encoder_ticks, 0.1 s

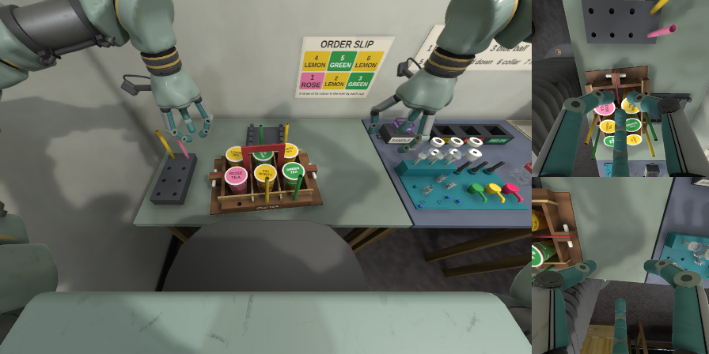R joints 125 56 -112 107 -106 112 -55, 444 -319 215, 0 0 -100, -41 -91 0, 77, tips 0 -47 147, 40 23 147, -40 23 147. L joints 108 40 -89 108 -113 120 58, 452 182 215, 0 -1 -100, 86 50 0, 22, tips 0 19 146, 16 -9 146, -17 -10 147. Torso joints 246. Base. Head 0 54. Camera 98 -1 512, 59 0 -81, 0 -100 0
3475,2687,769,3267,839,3321,1426,77,0,-47,147,40,23,147,-40,23,147,3282,2508,1036,3278,757,3415,2711,22,0,19,146,16,-9,146,-17,-10,147,246,0,0,2048,2048,2662

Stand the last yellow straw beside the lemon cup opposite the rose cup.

3475,2686,769,3267,839,3321,1426,77,0,-46,147,40,23,147,-40,23,147,3318,2560,960,3191,752,3406,2427,23,0,19,146,16,-9,146,-16,-10,147,246,0,0,2048,2048,2662
